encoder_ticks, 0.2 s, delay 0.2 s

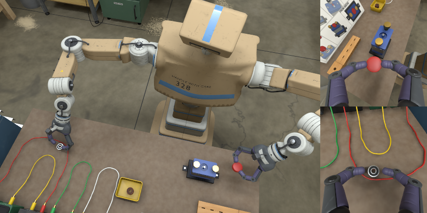R joints 89 85 -83 102 -56 -19 -156, 476 -563 884, 64 -16 -75, -24 -97 0, 37, tips 0 -27 130, 0 27 131. L joints -35 125 53 118 -40 25 -167, 420 202 1010, 29 -56 -78, -89 -46 0, 30, tips 0 24 130, 0 -22 131. Torso joints 396. Base. Camera 647 -60 1853, -44 -9 -89, -22 97 1
3060,3017,1107,3209,1410,1828,273,37,0,-27,130,0,27,131,1649,3475,2651,3395,1591,2335,153,30,0,24,130,0,-22,131,396,0,0,2048

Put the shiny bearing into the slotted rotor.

3038,3017,1095,3209,1447,1820,267,37,0,-27,130,0,27,131,1649,3475,2651,3395,1591,2335,153,15,0,15,125,0,-7,124,396,0,0,2048
